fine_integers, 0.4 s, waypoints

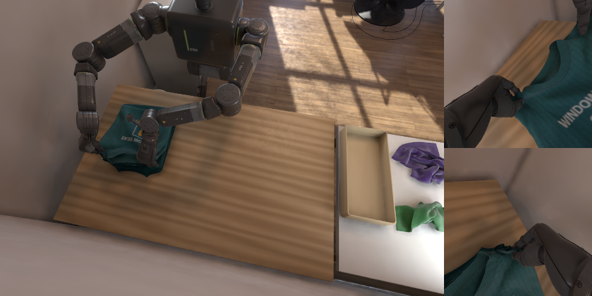R 585 -357 128, -11 18 -98, 49 -84 -21, 0, tips 16 40 125, 21 53 126, 1 51 126, -13 47 121, -28 49 109. L 562 -120 127, -9 2 -100, -97 20 9, 0, tips 21 -52 120, 22 -67 126, 4 -45 125, -12 -56 122, -32 -66 113. Base. Camera 840 287 1070, -39 -11 -92, -24 97 -1
58491,-35690,12751,-28349,-7656,830,0,1563,4014,12501,2134,5307,12646,125,5076,12608,-1270,4697,12136,-2783,4897,10935,56212,-11999,12667,19417,-23912,-1087,0,2141,-5158,12028,2190,-6728,12639,440,-4481,12484,-1217,-5649,12191,-3181,-6590,11282,0,0,0

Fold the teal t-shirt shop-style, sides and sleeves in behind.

58232,-35704,13627,-28351,-7655,831,0,2002,7857,10402,1884,2789,11516,470,3943,11990,-1265,4713,12122,-2778,4969,10932,55961,-12056,13521,19430,-23827,-1154,0,1688,-5533,11793,2088,-5202,12250,470,-4205,12311,-1228,-5736,12195,-3140,-6536,11281,-66,17,-4
